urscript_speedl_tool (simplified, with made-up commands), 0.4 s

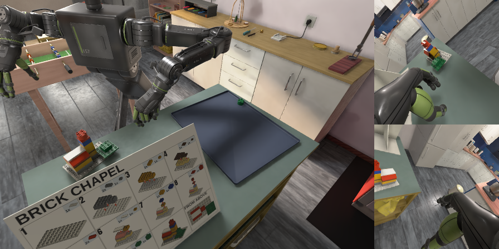R -594 400 627, 0 100 0, -22 0 -98, 96, tips 15 -12 123, 21 106 124, 4 106 125, -13 107 122, -28 104 102. L -148 520 577, 0 100 0, 84 0 55, 42, tips 15 -18 124, 23 -75 125, 6 -75 125, -10 -40 65, -22 -40 59. Base. Camera 626, 1 69 73, 100 -1 0

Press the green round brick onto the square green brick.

right: speedl(in_tool([0.000, -0.001, 0.000, 0.00, 0.00, 0.00]), a=5)
right: rq_move(0)
right: set_thumb([0.000, 0.000, 0.000])
right: set_index([0.000, 0.000, 0.000])
right: set_middle([0.000, 0.000, 0.000])
right: set_ring([0.000, 0.000, 0.000])
right: set_little([0.000, 0.000, 0.000])
left: speedl(in_tool([-0.008, 0.243, 0.013, 0.01, -0.01, 0.47]), a=5)
left: rq_move(143)
left: set_thumb([0.000, 0.000, 0.000])
left: set_index([0.000, 0.000, 0.000])
left: set_middle([0.000, 0.000, 0.000])
left: set_ring([0.000, 0.000, 0.000])
left: set_little([0.002, 0.003, 0.002])
set_base([0.000, 0.000, 0.000])
